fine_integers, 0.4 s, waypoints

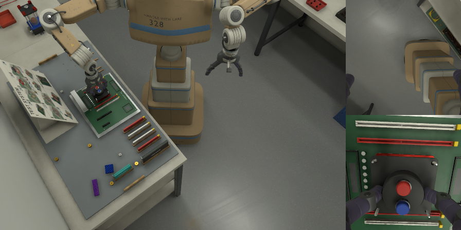R 302 -384 79, -2 -1 -100, -63 77 0, 47, tips 0 -32 145, 0 31 146. L 369 254 360, 0 0 -100, 0 -100 0, 126, tips 0 75 146, 0 -74 147. Base. Camera 1130 63 1388, -47 -2 -88, -4 100 0
30192,-38411,7899,10521,-29383,111,4665,0,-3231,14547,0,3094,14609,36891,25405,36031,-31402,16,24,12610,0,7456,14602,0,-7404,14656,0,0,0

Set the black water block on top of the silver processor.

30155,-38417,6945,10512,-29392,125,3172,0,-482,13653,0,-890,13009,36906,25415,36023,-31412,15,42,12610,0,7456,14602,0,-7404,14656,-4,-4,0
